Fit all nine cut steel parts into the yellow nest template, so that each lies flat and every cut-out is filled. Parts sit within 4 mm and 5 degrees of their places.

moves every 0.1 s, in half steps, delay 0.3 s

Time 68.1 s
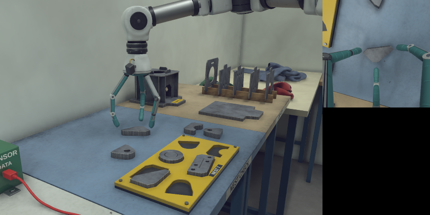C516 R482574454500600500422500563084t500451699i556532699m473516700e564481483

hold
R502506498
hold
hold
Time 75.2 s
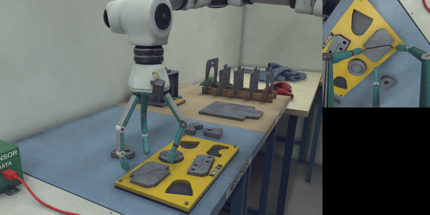C516 R493570392500600500405500532080t500453700i555532700m475515699e540476464

R457484556500596500500e517488513
R457494558500598500500e513494513
R457504558500600500500e512498509
R457512558500598500500e504508508
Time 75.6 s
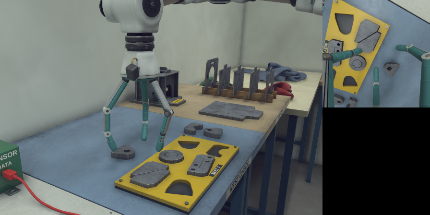C516 R487566400500600500428500569080t500453700i555532700m475515699e543474466

R461518552502588500500e504510506
R468522544502576500500e498514502
R476526531502556500500
R483528521500538500500
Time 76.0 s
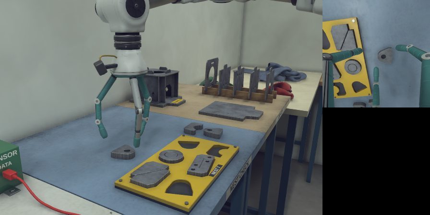C516 R480567410500600500475501597080t500453700i555532700m475515699e544474468

R493522510500522502500
hold
hold
hold
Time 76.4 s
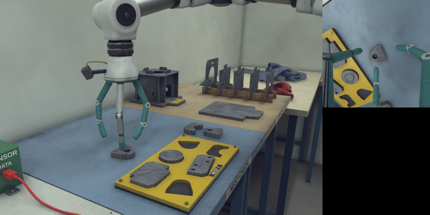C516 R476571414501600500499500600080t500453700i555532700m475515699e544476468

hold
Rt500512500i490494500m495503500
Ri483490500
Ri483490499
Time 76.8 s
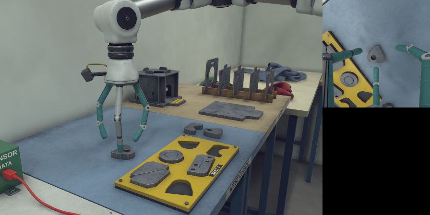C516 R476572415500600500503500600080t500453700i555532700m475515699e544477468

Ri486492500
hold
hold
hold
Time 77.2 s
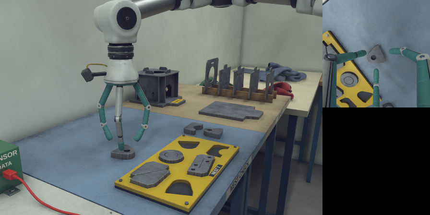C516 R476572415500600500502500600061t500464700i535520699m470517699e544477468

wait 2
R500506498500504500500
R500514498500506500500
R500526498500508500500
R502530498
R502528498
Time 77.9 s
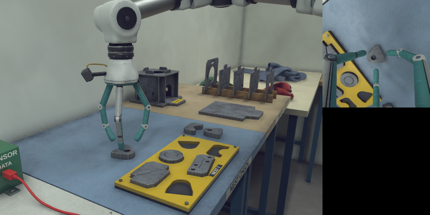C516 R476573415500600500503500600058t500464700i531518700m470517699e544477468

R500522498
hold
R502506496
hold
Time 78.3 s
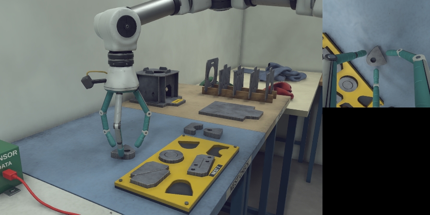C516 R476578415500600500506500600058t500464700i531518700m470517699e543480468

hold
hold
hold
Rt500511500i489494500m509495500
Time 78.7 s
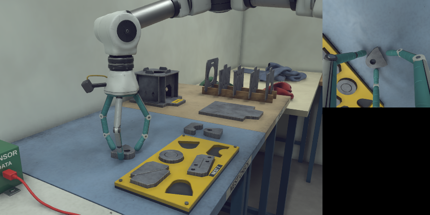C516 R476579415500600500506500600058t500464700i531518700m470517699e543480468

hold
Ri491495499
R500498498t500506499i495497499m507496499
Rt500508498i493495499m510493499
Rt500511497i490493498m511492498
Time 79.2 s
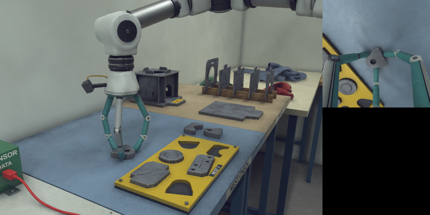C516 R476579415500600500506500600043t500472700i523513700m475515700e543480468

Rt500513497i488492497m512491498
Rt500515496i486491496m514490496
Rt500517496i485491496m514489496
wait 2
R502490498
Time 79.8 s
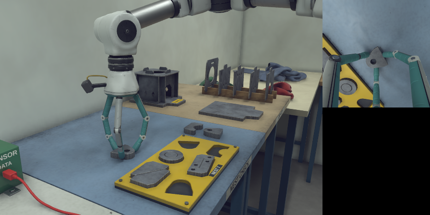C516 R476579415500600500506500600040t500474700i522512700m476514701e543480468

R502482498
R500468498
R502458498500502500500
R512452499500510500500
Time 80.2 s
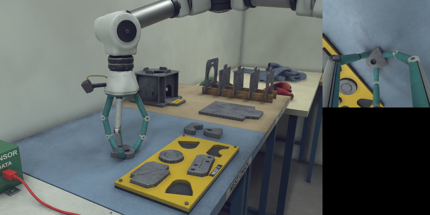C516 R476579415500600500506500600040t500475700i521513701m475515701e543480468

R528450505502520500500
R553452509500538500500
R577456514500556500500e556462537
R601464521500574498500e575460548
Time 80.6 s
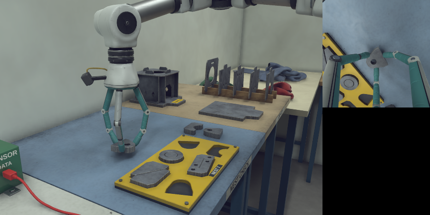C516 R477573415500600500509500600040t500475700i521514701m475515701e545476469

R619474526500588498500
R630490527500596498500
R632504527500598498500
R619516524500590498500
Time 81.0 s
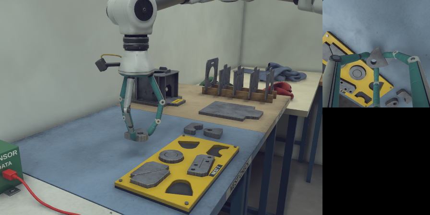C516 R489567418499600500540500592040t500475700i521514701m475515701e556470476

R601522521500576498500
R575524514500558498500
R550526507500540498500
R530518502e520504509
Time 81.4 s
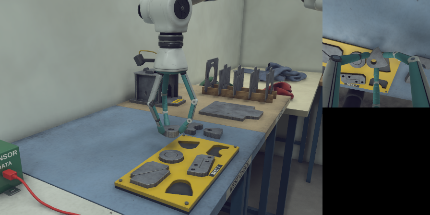C516 R510568423499600500580501560040t500475700i521514701m475515701e571469484

R514510499502510498500
hold
hold
hold
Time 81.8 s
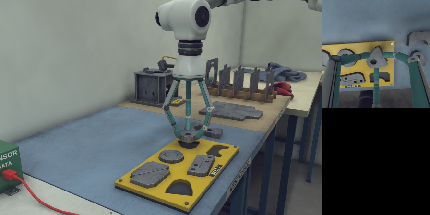C516 R518572425500600499591500541040t500475700i521514701m475515701e575470486

hold
R500500498500498500500
R498502498
R498508498
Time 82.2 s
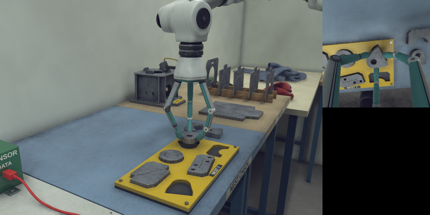C516 R518572425500600500592499540040t500475700i521514701m475515701e574470486

R500510498500498500500
R500512498
R502512498
R500510498
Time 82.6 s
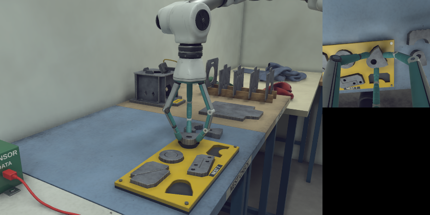C516 R518574425501600500591500541040t500475700i521514701m475515701e574471486

R502508498
R500504498500500502500
hold
hold
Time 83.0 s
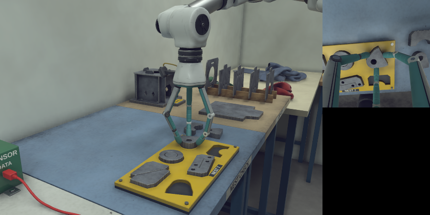C516 R518576425501600500591500541040t500475700i521514701m475515701e573472486

hold
Rt500489500i511506500m497502500
Ri516509502m496503500
Rt500489500i516509502m494503500
R502498496t500491500i516509501m497501500
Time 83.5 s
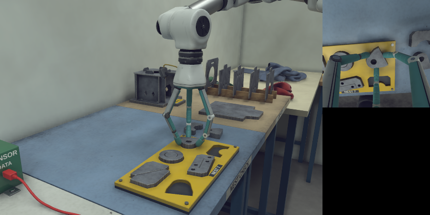C516 R518577425500600500591500541040t500475700i521514701m475515701e574472486

Rt500496500i516510500m501499500
R502500498t500499500i516510500
Rt500502500i516510499m502499500
Ri516509498
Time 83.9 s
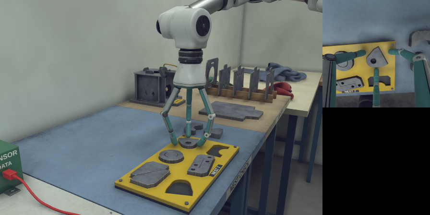C516 R518576425500600500591500541069t500460700i541525702m470518701e573472486

Ri509504497m500500499
Rt500501500i501499498
Ri497497499m499500499
hold
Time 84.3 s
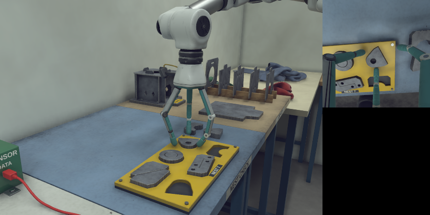C516 R518577425500600500591500541083t500461700i562537701m472516701e574472486

hold
R500486496
R502474498
R502462508500504500500
R507456524500508500500
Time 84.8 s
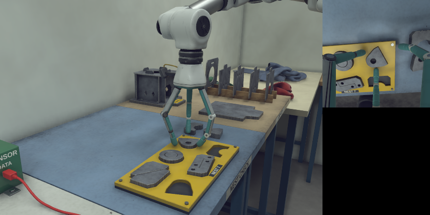C516 R518576425500600500591500541081t500462700i561535699m471516700e574472486

R510456546500516500500
R515458567500524500500
R521472589500532500500e591502525
R521488605502536500500
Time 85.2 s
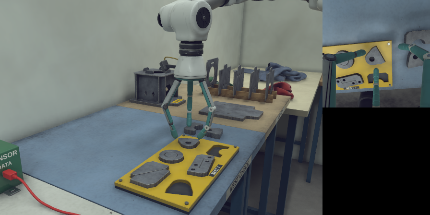C516 R518570429500600500593500538081t500462700i561535699m471516700e579470488

R523506601502534498500
R521518589502530498500
R515524565500524500500
R510528546500516500500
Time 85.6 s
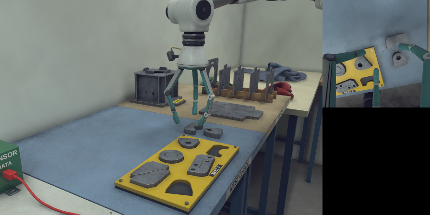C516 R521567444500600500598500520081t500462700i561535700m471516700e593471492

R505520524
R503510510502504500500
hold
hold
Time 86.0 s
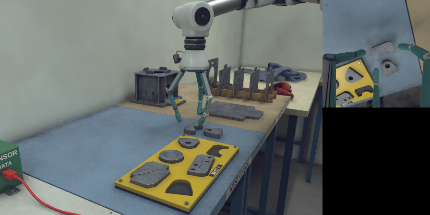C516 R523572454500600499600500510081t500462700i561535700m471516700e599475493

hold
R500506496
R500516494
R500526494
R500530496
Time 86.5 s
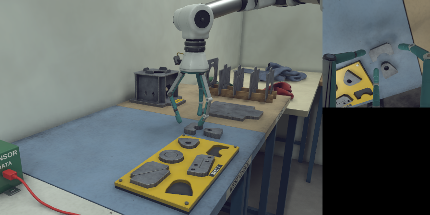C516 R523572454500600500600500509081t500462700i561535700m471516700e599475493

R500528496
R500522496
R502512498
hold
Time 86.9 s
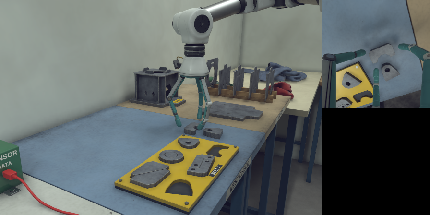C516 R523577454500600500600500509081t500462700i561535700m471516700e597477493

R502500498
hold
hold
Rt500512500i489493500m510494500
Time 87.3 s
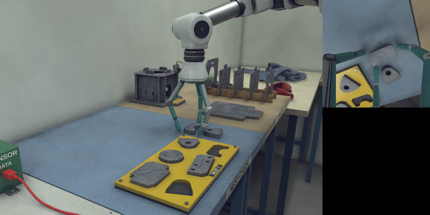C516 R523579454500600500600500509081t500462700i561535700m471516700e597477493

hold
Rt500510500i491495500m510494500
Rt500505500m506497500
Rt500508499i494497500m507496499
Rt500510498i491495500m510494498
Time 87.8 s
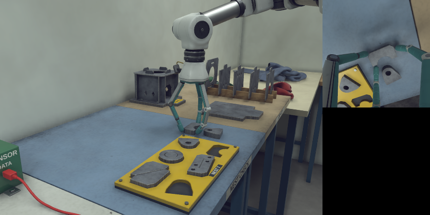C516 R523579454500600500600500509060t500472700i551529699m480511700e597477493

R500498498500502500500t500511497i489494500m512492496
Rt500512496i487492499m514490495
Ri485490500m514489495
Rt500512496m513488495
R502498496
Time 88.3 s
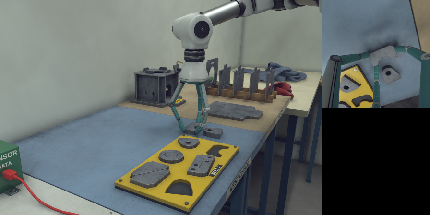C516 R523579454500600500600500509057t500475700i551530699m482512701e597477493

hold
hold
hold
R502490498e506496500
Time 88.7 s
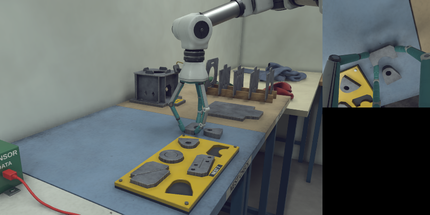C516 R523579454500600500600500508057t500474699i550529700m482510700e597477493

R500480498e508492500
R500468498e512486499
R502458494
R505452484
R508450468
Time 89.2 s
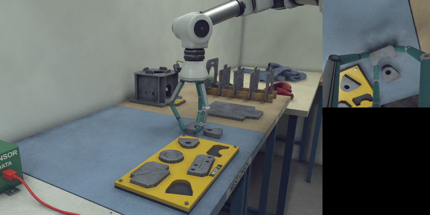C516 R523577454500600500600500508057t500474699i550529700m482510700e597476493

R513452445
R518456421
R525464397
R530474376e451472486
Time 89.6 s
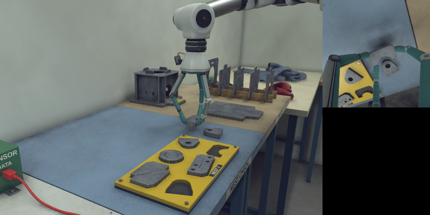C516 R524570450500600500600500508057t500474699i550529700m482510700e598473493

R535490364500498498500
R535504362
R532514376
R527520394
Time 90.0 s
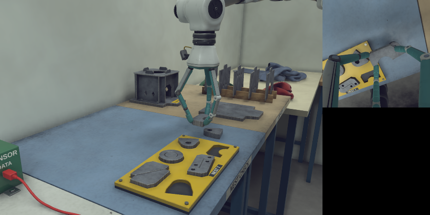C516 R528566435500600500600500508057t500474699i550530700m482510700e593470492

R522524421
R515526445
R508520468
R505510484
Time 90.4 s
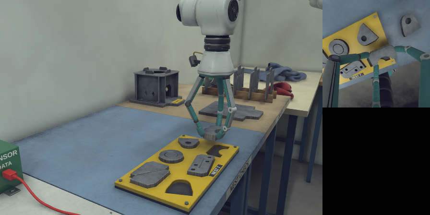C516 R533569414500600500600500509057t500474699i550530700m482510700e575467486

hold
hold
hold
hold
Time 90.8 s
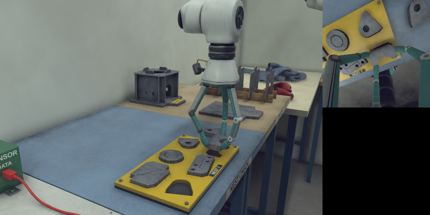C516 R534572411500600500600500509057t500474699i550530700m482510700e571468484

R500500498
R500504500e504496500
R500508500e502500500
R500512498
R502512498
R502512498
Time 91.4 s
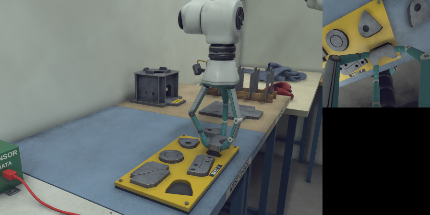C516 R534573411501600500600499509057t500474699i550530700m482510700e571468484

R502510498
R500508496
R500504496
hold
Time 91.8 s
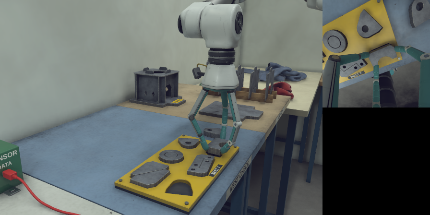C516 R534575411501600500600499509057t500474699i550530700m482510700e571469484

hold
hold
Rt500489500i507504500m493504500
Ri511506500m490506500
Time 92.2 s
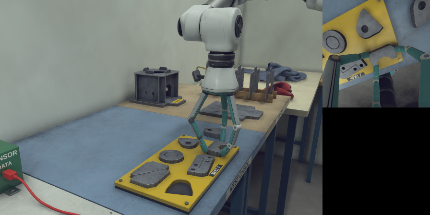C516 R534577411501600500600500509057t500474699i550530700m482510700e570470484

Rt500489500i512507499
R502500498t500498500i503502500m497502500
Rt500503500i497498500m503498499
Ri495497500
hold
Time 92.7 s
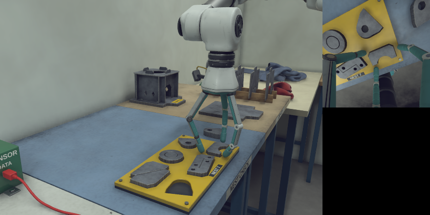C516 R534576411500600500600500509079t500463699i560535700m474515700e570470484

Rt500501500
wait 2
R500486496
R500474500
R503462512500494502500
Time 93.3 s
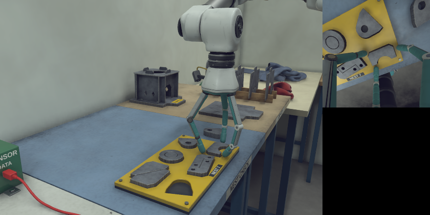C516 R534577411501600500600499509071t500466699i556533700m476514700e570470484

R506456532500486502500
R511456562500474500500
R515458589500462500500
R520472619500448500500e652520540
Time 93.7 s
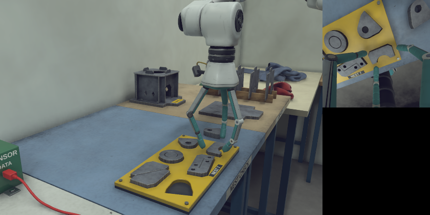C516 R534572413500600500599500512071t500466699i556533700m476514700e574468486

R523488639500440500500e660534534
R523506635502440500500e643542525
R520518619502448500500e619544516
R514526585502460500500e581532508
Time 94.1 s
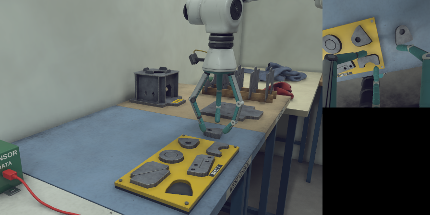C516 R536567427500600499595500532071t500466699i556533700m476514700e589469490

R509526558502472500500e550528503
R506520532e528514501
R503510514502492500500e518508501
Re508506500
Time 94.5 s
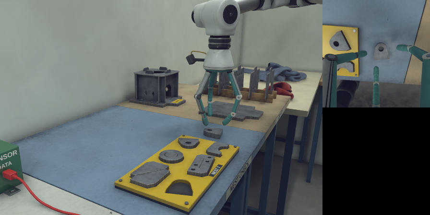C516 R539571447500600499582500558071t500466699i556533700m476514700e611476494

hold
hold
hold
hold
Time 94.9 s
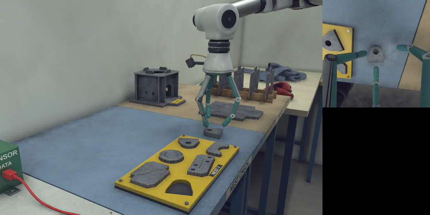C516 R539572449500600500579500561071t500466699i556533700m476514700e612477494

Ri484490500m495503500
hold
Ri484491500
Ri487493500
Ri489494500
